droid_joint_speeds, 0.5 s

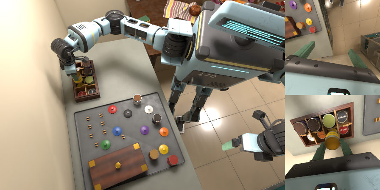R joints 122 117 -97 87 -97 96 -145, 169 -742 141, 0 0 -100, 91 42 -1, 47. L joints 124 10 -77 76 -77 109 -110, 480 20 356, 0 -1 -100, 0 100 -1, 110. Torso joints 475. Base. Camera 633 -360 946, -45 0 -89, -15 99 8

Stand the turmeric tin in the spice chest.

[0.07, 0.00, -0.21, -0.04, -0.03, -0.16, -0.03, 0.66, 0.00, 0.00, 0.00, 0.00, 0.00, 0.00, 0.00, 0.00, 0.001, 0.000, 0.000, 0.000]
